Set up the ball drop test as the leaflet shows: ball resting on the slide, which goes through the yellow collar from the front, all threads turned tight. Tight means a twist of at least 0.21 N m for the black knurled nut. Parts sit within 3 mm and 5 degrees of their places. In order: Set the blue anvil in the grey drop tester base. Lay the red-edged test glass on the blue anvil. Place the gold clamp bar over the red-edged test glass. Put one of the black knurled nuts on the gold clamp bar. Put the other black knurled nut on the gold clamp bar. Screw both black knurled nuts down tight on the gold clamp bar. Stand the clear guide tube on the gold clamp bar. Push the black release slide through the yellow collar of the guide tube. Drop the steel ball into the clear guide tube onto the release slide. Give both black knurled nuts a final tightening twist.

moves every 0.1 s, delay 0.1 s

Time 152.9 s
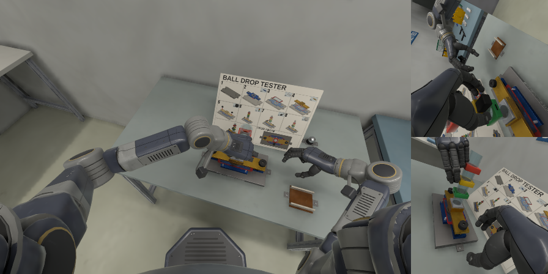C556 R580650318464593511444469577053t515512625i524581626m506581626r490540566l479540559e568631239 L531639326518589542405504532040t515481625i524426626m506425625r490459563l478461558e424607297 E500556

R514502505499505498500e505499505 L495492486r500500501
R527505510498509496500e511498507 L488488479499499500500
R540507517497514494500e520495505 L479486475497497501500
R549508523496518492500 L466488482494493501500
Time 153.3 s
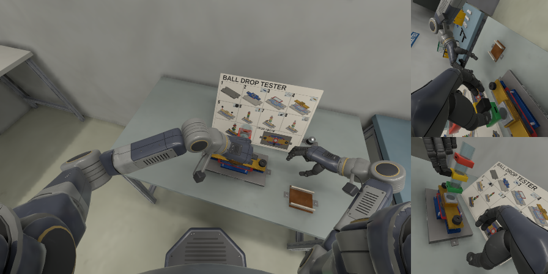C556 R587651320468594512449472582053t515512625i524581626m506581625r490540566l479540559e570631240 L528636321518589542405505531040t515481625i524426626m506425625r490460566l478461559e421608295 E500556

R551508528496519491500 L451494495490488501500
R549508534495519491500 L441499503487485502500
R546507540494520492500 L437500506486484502500
R543507544494520492500 L437501506485483502500
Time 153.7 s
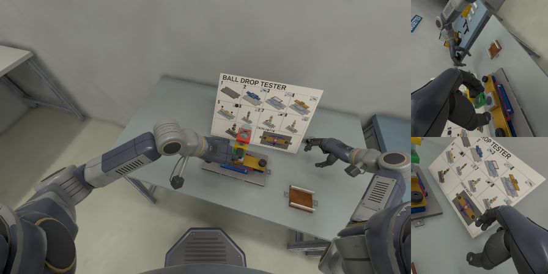C556 R610656333482598512471484594053t515512625i524581626m506581625r490540566l479540559e583626245 L508633317511594532401506515040t515481625i524426626m506425625r490460566l478461559e408610283 E500556

R539506548494520492500 L437501506485483502500e472494468
R528505550494519493500 L440500505486485502500
R515504550494518493500e516479537 L446500505488486502500
R505508541496514495500e509483532 L455501504490488502500
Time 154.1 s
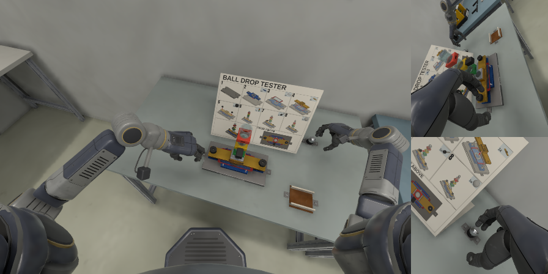C556 R627659353495600504499496600053t515512625i524581626m506581626r490540566l479540559e595618258 L482633319503599513401505489040t515481625i524426626m506425625r490460566l478461559e396609268 E500556

R501515524498508497500 L465501503492491502500
R499517510 L476500502495495501500
R499512502500501499500 L487499500497497501500
R500506499 L494500499
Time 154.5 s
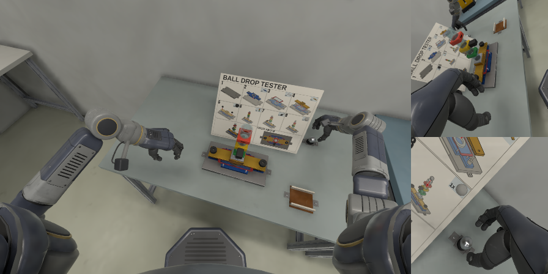C556 R629664365499600500512500599053t515512625i524581626m506581626r490540566l479540559e598613268 L466634320501600501403501476040t515481625i524426626m506425625r490460566l478461559e392607260 E500556

L498500499
hold
hold
hold
R499508499
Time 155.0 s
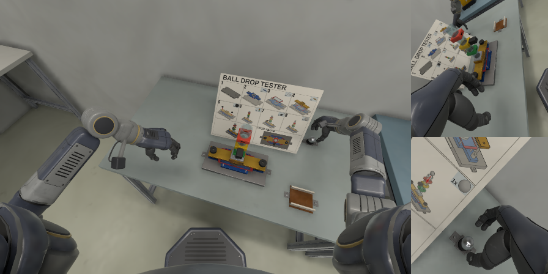C556 R629666366500600500512500599053t515512625i524581626m506581625r490540566l479540559e597613269 L465634320500600500403500474040t515481625i524426626m506425625r490460566l478461559e392607260 E500556

R500517499
R500521499
R500519499
R499514498
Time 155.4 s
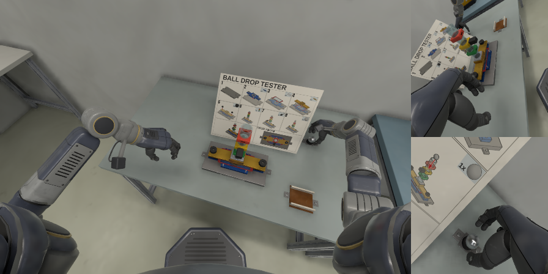C556 R629673366500600500512500599053t515512625i524581626m506581625r490540566l479540559e596613270 L465634320500600500403500474040t515481625i524426626m506425625r490460566l478461559e392607260 E500556

R499508498
R499503499
hold
R500499499
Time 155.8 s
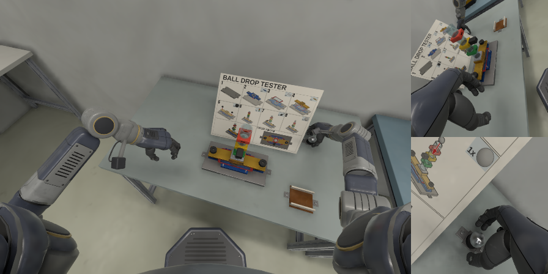C556 R629677366500600500512500599053t515512625i524581626m506581625r490540566l479540559e595614270 L465634320500600500403500474040t515481625i524426626m506425625r490460566l478461559e392607260 E500556

hold
Rt500504500i500496500m500496500
Rt500512500i500488500m500488500
Rt500512500i500488500m500488500
Rt500512500i500487500m500487500
Rt500511500i500494500m500494500
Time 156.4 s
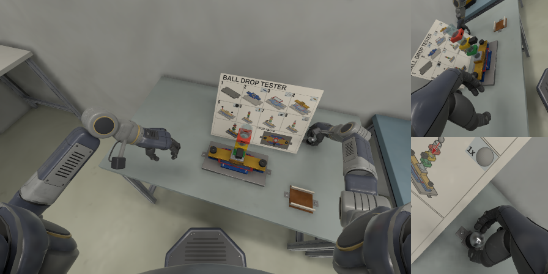C556 R629677366500600500512500599034t515522625i524571626m506571626r490540566l479540559e595614270 L465634320500600500403500474040t515481625i524426626m506425625r490460566l478461559e392607260 E500556

Rt500499500i500493500m500494500
Rt501507498i499496499m500496498r500500499
Rt501515495i499493497m500493496r500500497l500500498
Rt502523493i498491497m499492496
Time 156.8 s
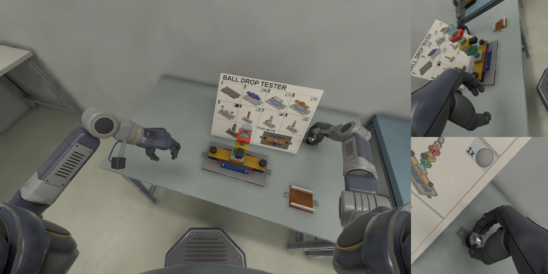C556 R629677366500600500512500599026t515524625i524565626m506566626r490540566l479540559e595614271 L465634320500600500403500474040t515481625i524426626m506425625r490460566l478461559e392607260 E500556

Rt502521494r500500497l500500497
R499496499t502521494i498489497m500490497r500500497
R499490499t502520494l501500498
R500485499r499500497l501501498
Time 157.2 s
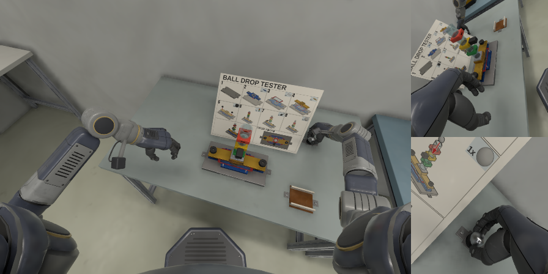C556 R629677366500600500512500599024t515526624i524566626m506566625r491540562l479540556e595614270 L465634320500600500403500474040t515481625i524426626m506425625r490460566l478461559e392607260 E500556

R500482499
R499480499r500500497l500500498
R499478499r500501497l500500498
R499474499
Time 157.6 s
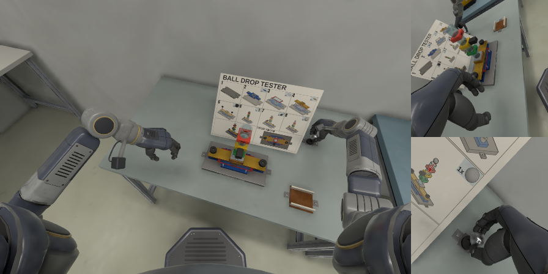C556 R629670365500600500512500599024t515526624i524565626m507566626r490540559l479540554e596614269 L465634320500600500403500474040t515481625i524426626m506425625r490460566l478461559e392607260 E500556

R498460499e509493497
R497446499m499489496r500501499l500501499e513490498
R498437499e514486502
R497434498e515483506
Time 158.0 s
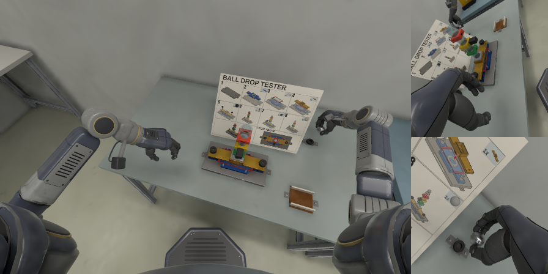C556 R628653365500600500513500599024t515526624i524565626m507566626r490541557l479541552e599611267 L465634320500600500403500474040t515481625i524426626m506425625r490460566l478461559e392607260 E500556

R497432498r499501499l500501499e516479508
R493435497e515478509
R476449493500499500500e508488504
R457465487500497500500
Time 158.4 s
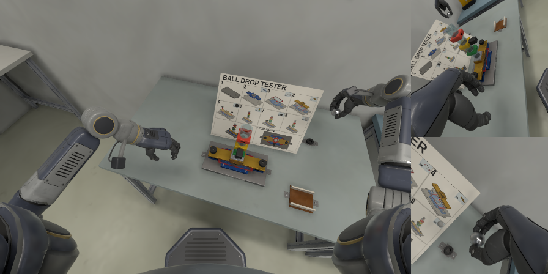C556 R627624365500600500513500599024t515526624i524565626m506566625r490542556l478542551e606603270 L465634320500600500403500474040t515481625i524426626m506425625r490460566l478461559e392607260 E500556

R444478482500492500500
R438485481500488501500
R436489481500485501500e492509498
R436489480499484500500e493506501
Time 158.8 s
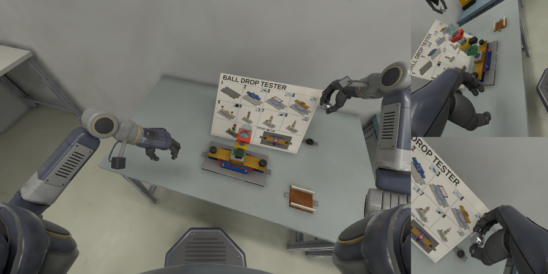C556 R605613358500600501502499600024t515526624i524565626m506566625r490542556l478542551e604606269 L465634320500600500403500474040t515481625i524426626m506425625r490460566l478461559e392607260 E500556

R436489480499485501500e493505505
R436489481500485501500e492504508
R435490480500484501500e492502512
R435489480500484501500e492499516
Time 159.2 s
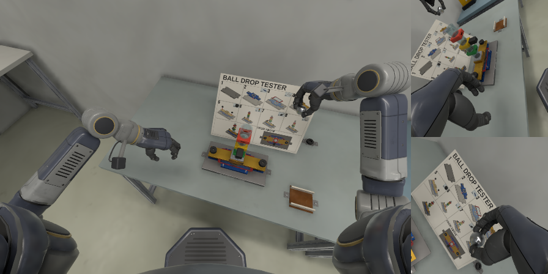C556 R577609350500600501479500598024t515526624i524565626m506566625r490542556l478542551e601609270 L465634320500600500403500474040t515481625i524426626m506425625r490460566l478461559e392607260 E500556

R436489480499485500500e492497520
R438489481499485500500e490494524
R441489482500486501500e489493525
R449491484500488501500
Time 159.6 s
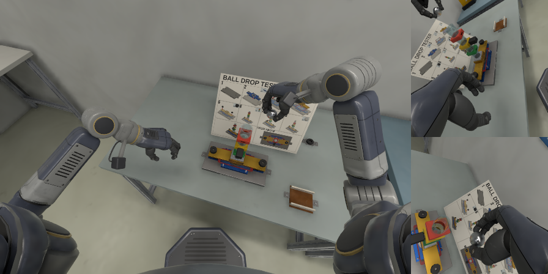C556 R549604342501600500457500590024t515526624i524565626m506566625r490542556l478542551e597608278 L465634320500600500403500474040t515481625i524426626m506425625r490460566l478461559e392607260 E500556

R468502489500492501500 L500499499
R487514494500496500500
R497515498
R501508499
